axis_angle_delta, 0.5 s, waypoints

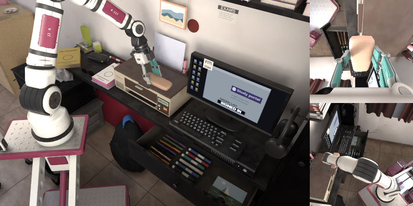R 517 -438 985, -16 -30 -94, 74 -67 9, 58. Camera -439 -359 1675, 74 -7 -67, -9 -100 1

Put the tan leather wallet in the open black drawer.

position: -18.1 -5.2 -2.7; rotation: 0.02 -0.41 0.91 3.0; gripper: 4.8
